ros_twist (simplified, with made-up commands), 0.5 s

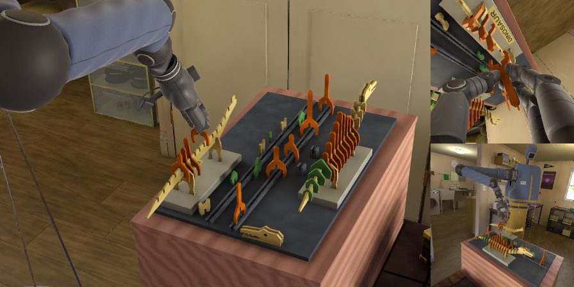R 563 -296 183, 38 31 -87, -14 95 27, 0, tips 0 -12 176, 15 13 179, -15 5 175. Base. Camera 283 -1552 927, 21 82 -53, 96 -27 -5

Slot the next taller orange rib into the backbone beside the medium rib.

twist: {linear: {x: -0.019, y: -0.008, z: -0.060}, angular: {x: 0.01, y: 0.01, z: 0.07}}
gripper: {position: 0.000}
thumb: {thumb_x: 0.000, thumb_y: -0.011, thumb_z: 0.007}
index: {index_x: 0.000, index_y: 0.006, index_z: 0.004}
middle: {middle_x: 0.000, middle_y: 0.007, middle_z: 0.005}
cmd_vel: {linear: {x: 0.000, y: 0.000}, angular: {z: -0.002}}
